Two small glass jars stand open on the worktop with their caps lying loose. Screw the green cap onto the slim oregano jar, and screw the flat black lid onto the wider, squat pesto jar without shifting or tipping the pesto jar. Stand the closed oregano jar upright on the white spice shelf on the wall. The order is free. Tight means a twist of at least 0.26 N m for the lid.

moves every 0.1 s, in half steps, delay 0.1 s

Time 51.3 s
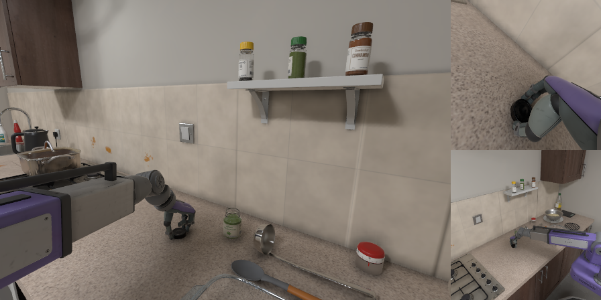C513 R463607414500600500560500580044t515516622i524575623m506575623r492531575l483531566e442554366

R502480499500492500500r500499496l501500496
R507450498500480500500r500499496l501500496
R523422498502460501500r500499496l501500496
R549404497502440501500r500499496l501500496
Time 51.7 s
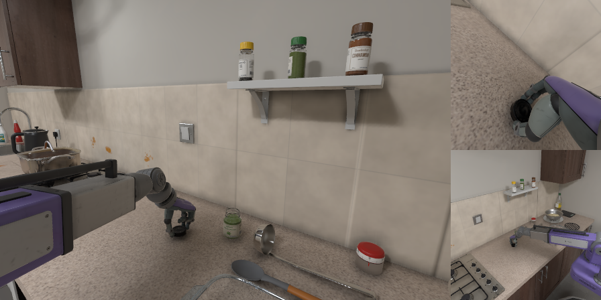C513 R463601414500600499553500585043t515516622i524574623m507574623r492529571l484531562e446547364

R573404498500428500500
R587414500500422500500r500499496l500500498
R596428501502420501500
R602438500502418501500r500500496l500500499
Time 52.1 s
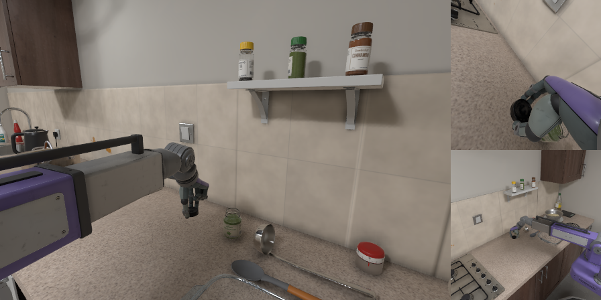C513 R477584414500600499508501600043t515516622i524574623m507574623r492528567l484531558e471533364

R604444501500422500500
R604444501500428500500
R596450501499440502500
R580458498499454502500
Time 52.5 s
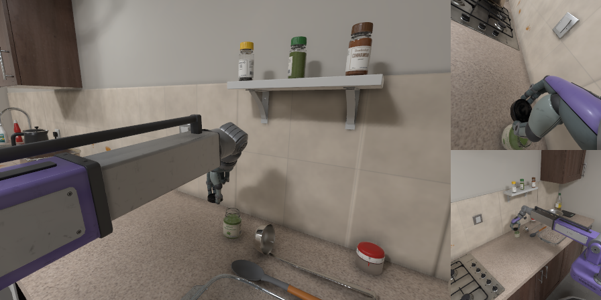C513 R497573415501600500457500590043t515516622i524574623m507574623r492528565l484531556e500524372

R552470499500472500500
R526484497
hold
hold
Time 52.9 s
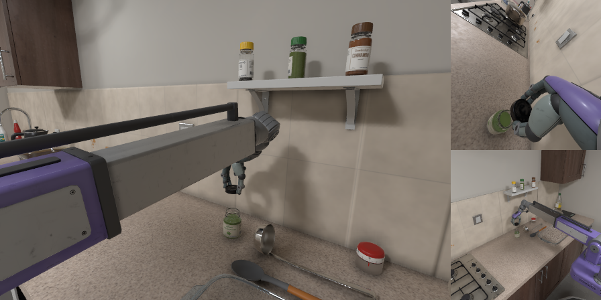C513 R506569415500600500443500582043t515516622i524574623m507574623r492528565l484531556e509521374

hold
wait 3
R498498499
hold
hold
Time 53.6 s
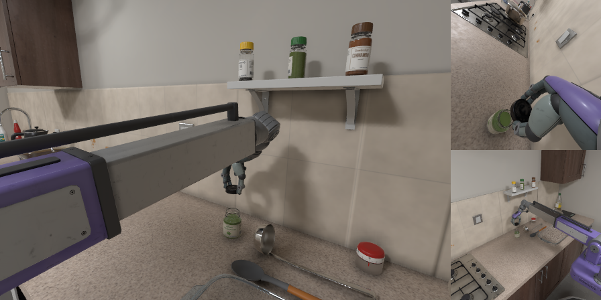C513 R506569415500600500443500582043t515516622i524574623m507574623r492528565l484531556e509521375

R499498498
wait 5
R501522496
R499546496
R499562496
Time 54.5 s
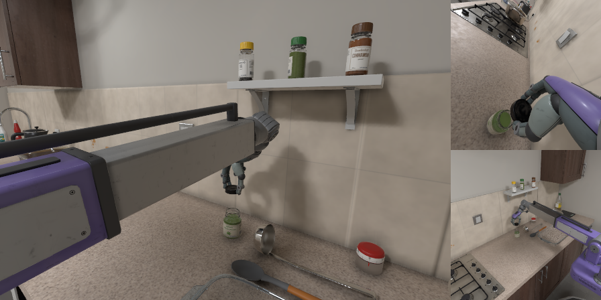C513 R506572415500600500443500582043t515516622i524574623m507574623r492528565l484531556e509525375

R499556496
R501546496
R499534498
R499522498
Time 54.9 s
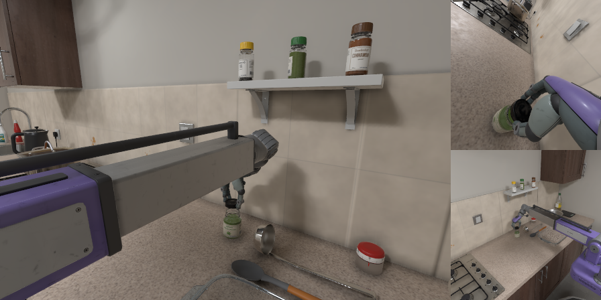C513 R506582415500600500443500582043t515516622i524574623m507574623r492528565l484531556e509534374

R499514498
R501506498
R501504498
R501504498
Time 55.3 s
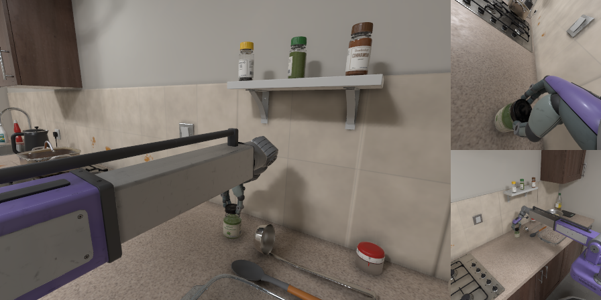C513 R506586415500600500443500582043t515516622i524574623m507574623r492528565l484531556e509536374

R501504498
R499502498
R499500498
hold
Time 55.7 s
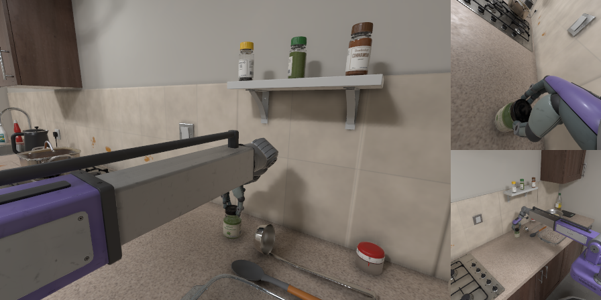C513 R506587415500600500443500582043t515516622i524574623m507574623r492528565l484531556e509537374

hold
R501504498t504533490i497482497m499483494r500501498l500500501
R501514498t505539486i497479495m499480492
R501520498500514500500t505540485i497478495m499478492
R501520498500538500500
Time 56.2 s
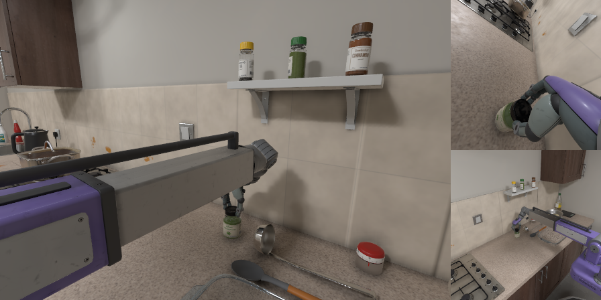C513 R506588415500600501443500582042t516516622i524573623m506573622r492529565l483531556e509538374

R501516498498566499500t504540485m500480493
R501514498498586499500
R503512497500598500500
R501512496500602500500
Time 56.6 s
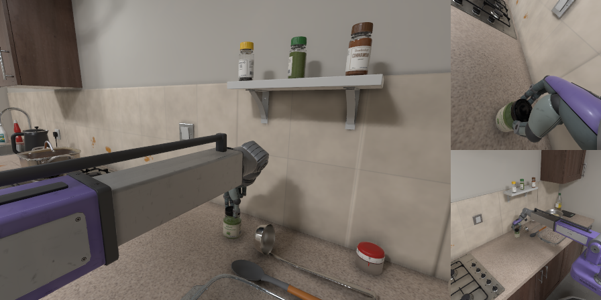C513 R506588415500600500486500599042t516516622i524573623m506573622r492529564l483531557e497538368

R501512496500602500500
R501510496499602498500
R501510496499600498500
R501510498499600498500
